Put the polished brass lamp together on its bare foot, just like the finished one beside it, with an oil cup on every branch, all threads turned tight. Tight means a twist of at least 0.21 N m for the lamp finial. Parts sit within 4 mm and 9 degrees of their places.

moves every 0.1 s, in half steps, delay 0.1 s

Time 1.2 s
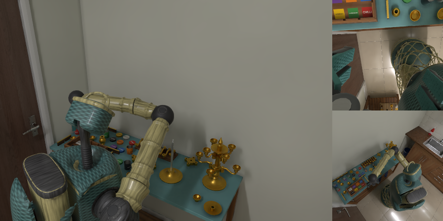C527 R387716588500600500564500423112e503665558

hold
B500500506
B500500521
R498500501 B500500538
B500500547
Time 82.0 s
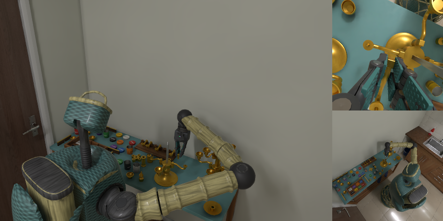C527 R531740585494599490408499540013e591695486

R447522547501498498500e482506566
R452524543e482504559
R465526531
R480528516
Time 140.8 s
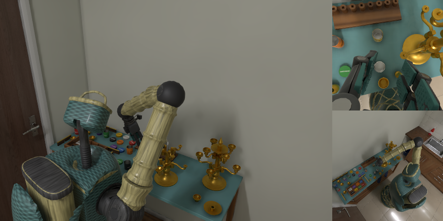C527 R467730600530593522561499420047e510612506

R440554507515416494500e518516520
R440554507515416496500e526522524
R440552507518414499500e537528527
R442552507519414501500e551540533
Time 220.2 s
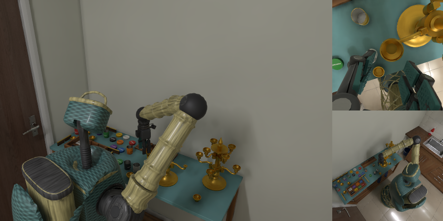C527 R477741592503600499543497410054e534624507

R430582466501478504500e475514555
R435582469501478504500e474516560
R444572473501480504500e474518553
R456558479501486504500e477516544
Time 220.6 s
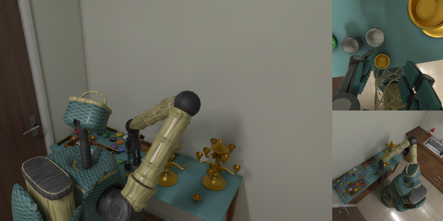C527 R462757585502600500557499418054e528627518

R471540486501490502500e484512530
R483522492501494502500
R493510496
hold
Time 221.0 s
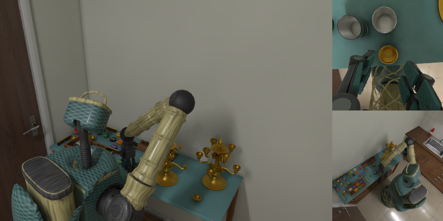C527 R455767582500600500564500423054e523629525

hold
R500502500
R503514503
R509528508
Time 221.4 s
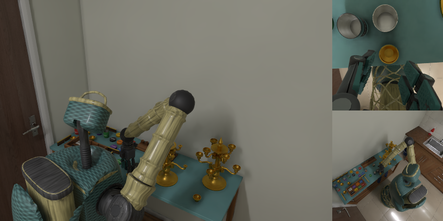C527 R455768582500600500564500423054e523629526

R511546509e494520531
R509560508e489524541
R506560505e483522540
R501550502e481518535
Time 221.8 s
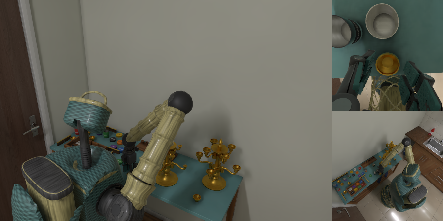C527 R457778584500600500564500423054e522633532

R500532500
R500518500
hold
R500502500500500500460
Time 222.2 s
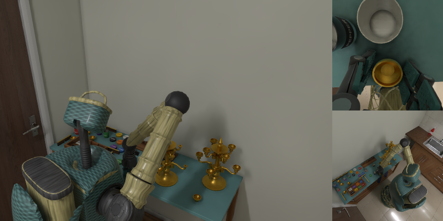C527 R457785584500600500564500423054e519636537

R500500500500500500460
R500500500500500500460
R500500500500500500460
hold
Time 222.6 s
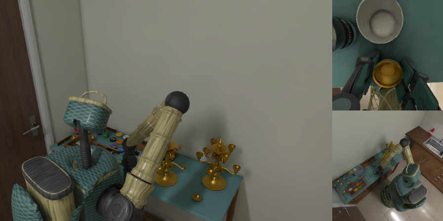C527 R457785584500600500564500423041e519636538

R500494500
R500488500
R500478500
R500468500
R500450500e520484467
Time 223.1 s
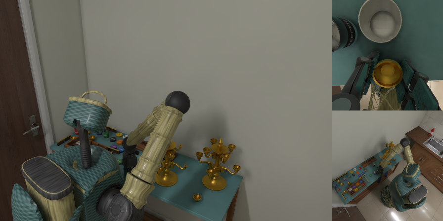C527 R457783584500600500564500423041e520635536

R498436501e526484459
R503436510e527488463
R505444526500498500500e524496474
R511450557498496501500e526512495
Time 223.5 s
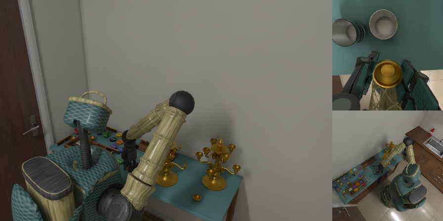C527 R457770585500600500564500423041e524631528

R519456586498494501500e524524512
R530456604498494501500e525532520
R542454607500494500500e526534519
R558452598500492500500e532532509
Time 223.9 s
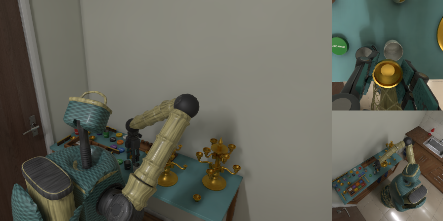C527 R462760601499600499567500426041e530636529

R578452588500492500500e536530502
R597458568500492500500e544526487
R610464547500492500500e551522475
R619470523500492500500e558520462
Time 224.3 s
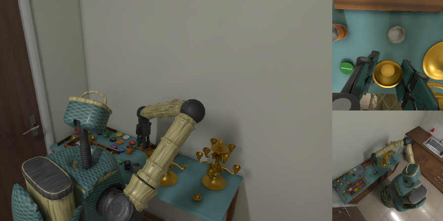C527 R478750619499600497571499430041e538643530

R625476507500492500500e559518453
R626480496500492500500e558518450
R622482491499494498500e554518451
R612484490499494498500e545516455
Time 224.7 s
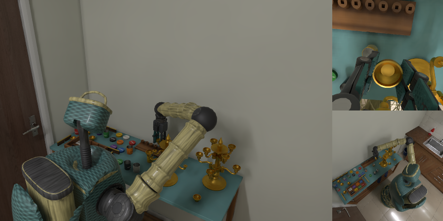C527 R504745622498600497575500434041e551648520

R593488491498494499500e534514465
R565490494e522510477
R537494498
R514498498
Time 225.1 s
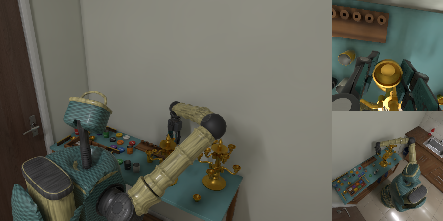C527 R525742620498600496578499437041e559651512

R504498499
hold
hold
R496502487
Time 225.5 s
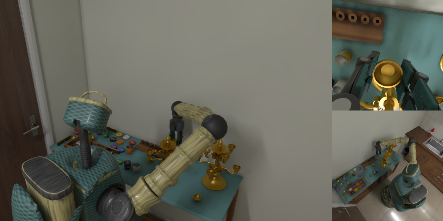C527 R527742619498600496578499437041e560651512

R494504473
R491512463
R492518465
R494526479e512510490
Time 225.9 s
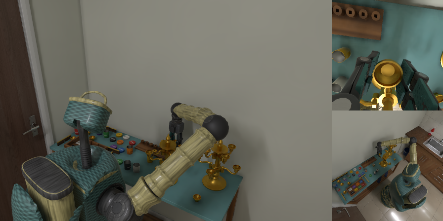C527 R526743615498600496578499437041e561650508

R498528492
R499526498
R497518497
R497508497
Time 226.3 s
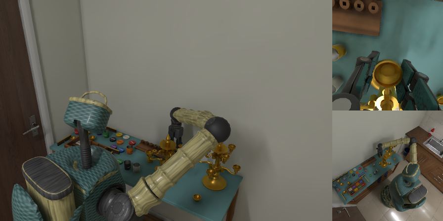C527 R525749612498600496578499437041e563652507

hold
hold
R499502498498500501513
hold
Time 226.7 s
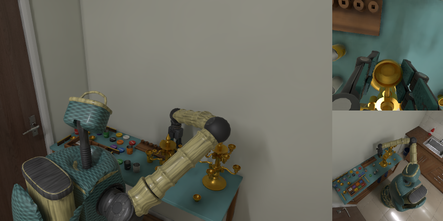C527 R525750612498600496578499437041e563652508

hold
hold
R500492500
R501478502
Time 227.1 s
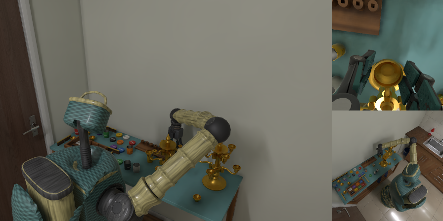C527 R525750611498600495578499437054e563652508

R501450502
R500418500e493474477
R505392494e492468465
R510384485500502500500e491464455
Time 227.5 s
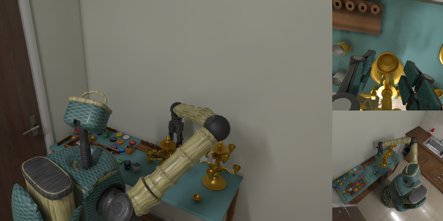C527 R525737611498600496578499437054e561648505

R515384466e493462442
R524394445500504500500e501464425
R533418421502506499500e510474407
R540450403502506499500e520488392
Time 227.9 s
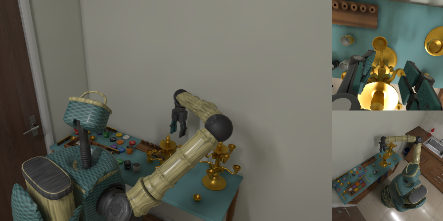C527 R529713602498600497576499435054e560640492

R544490393499506498500e530504389
R544530393499508498500e536520394
R540562401500508500500e536532404
R537580412500506500500e536538417
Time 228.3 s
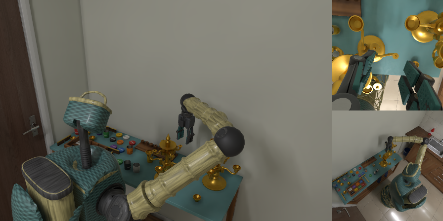C527 R538714580499600498573500431054e566641468

R533590420499506498500e533542428
R529598423499506498500e533546434
R528598425500506500500e531550437
R529596427500506500500e528550438
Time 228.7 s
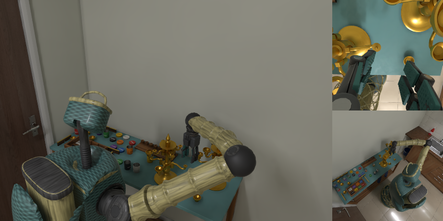C527 R545734563499600499570500428054e574650452

R529598429499506498500e526554438
R527596429501506498500e524556439
R524590433502506499500e521556438
R522578441500506500500e516550449
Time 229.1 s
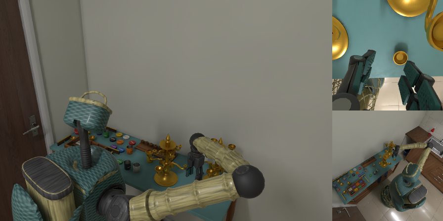C527 R551755547500600500566500425054e579662438

R516560456e512540461
R509538472499502498500
R504518486
R503506495
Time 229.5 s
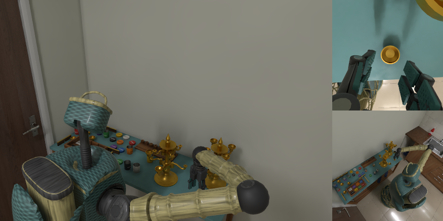C527 R554767539500600500564500423054e582671429

hold
hold
hold
R503512503
R509530508
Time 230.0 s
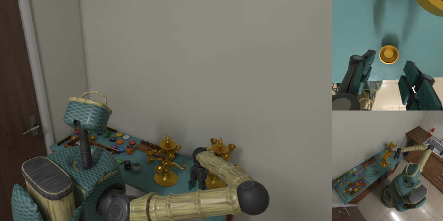C527 R555767538500600500564500423054e582671428

R511550509
R509562508e516522525
R504560505
R501552502
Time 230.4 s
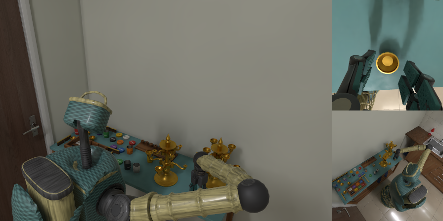C527 R557777540500600500564500423054e584674433

R500534500
R498516501
R498506501
R498502501500500500460
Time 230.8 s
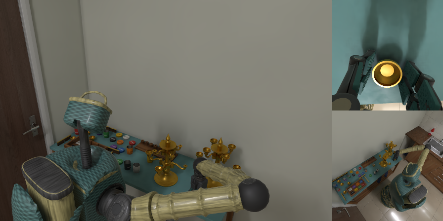C527 R557785540500600500564500423054e586676436

R500500500500500500460
R500500500500500500460
R500500500500500500460
hold
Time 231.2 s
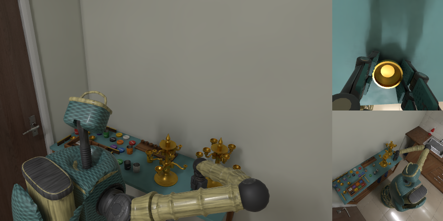C527 R557785540500600500564500423040e586676436

R498494501
R498488501
R500480500
R500470500e496496487
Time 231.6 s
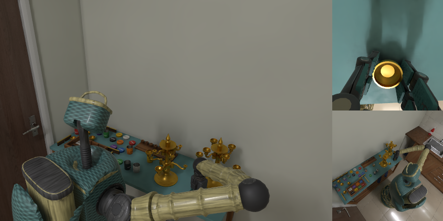C527 R557784540500600500564500423040e586675436

R500454500e494494479
R499438502e489484478
R496414507e484472482
R492396521500502500500e480460495
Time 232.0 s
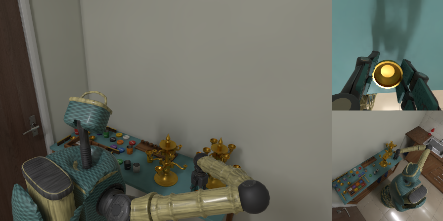C527 R557775540500600500564500423040e584674432

R482398547501504502500e481448526
R475408572499504504500e482442559
R471418588499504504500e483442576
R470422588501506504500e481448576
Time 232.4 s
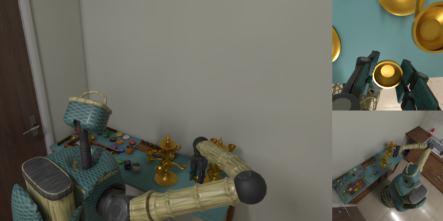C527 R554754549499600500563501422040e580663437

R472432577503506503500e482458566
R477444565503504503500
R486462546
R491476528
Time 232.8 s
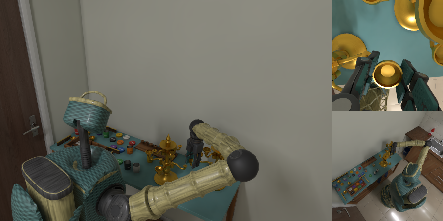C527 R548739566496600501560503420040e576653452

R495488510
hold
hold
hold
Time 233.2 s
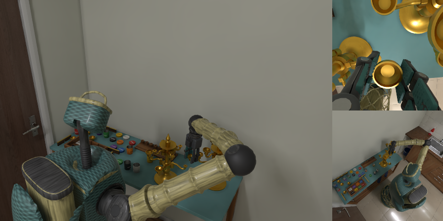C527 R547736569496600502560504420040e575651455

R493506504
R484516509
R473528516
R468534518e502504535
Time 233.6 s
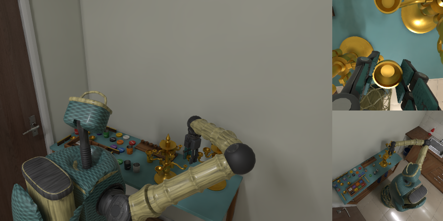C527 R545739570496600502559504420040e575651456

R475536514
R485534506
R494528502
R496524501
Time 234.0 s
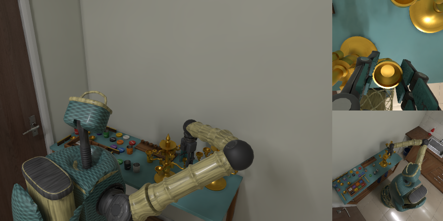C527 R541746573496600501560503420040e575652463

R496520501
R496514501
R496508501
hold
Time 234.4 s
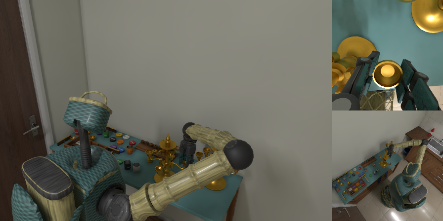C527 R540750573496600501559503420040e575652464

hold
R498498501
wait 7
R500500500500500500513
hold
hold
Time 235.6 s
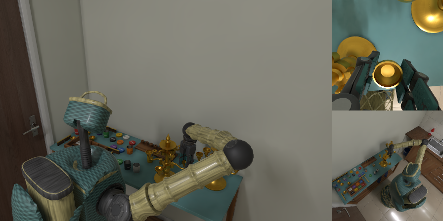C527 R540750573496600502560503420045e575652464

hold
R498496501
R498484501
R499466502
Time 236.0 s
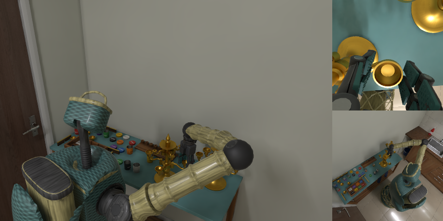C527 R540749573496600502560503420053e575652464

R501434502e491484482
R502406499e486478473
R501388498e479470471
R500380500e476468476
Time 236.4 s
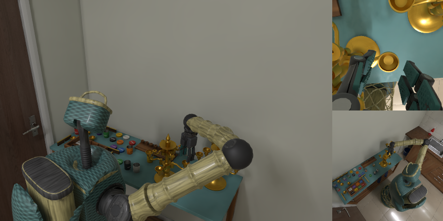C527 R541734573496600502560504420053e573649460

R499378502e475468480
R499382502e473468485
R498394501e474470491
R498412501e480476495
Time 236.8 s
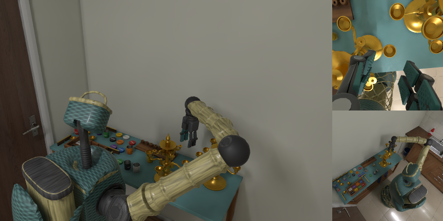C527 R541708573496600502559504420053e568642455

R499440502
R499466502
R501484502
hold
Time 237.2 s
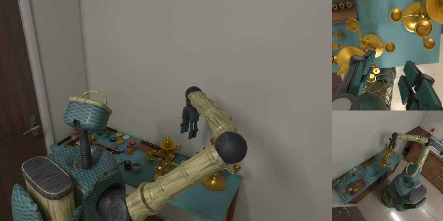C527 R540696573496600502559504420053e564638454

hold
R500502500
hold
B500500501
B500500508
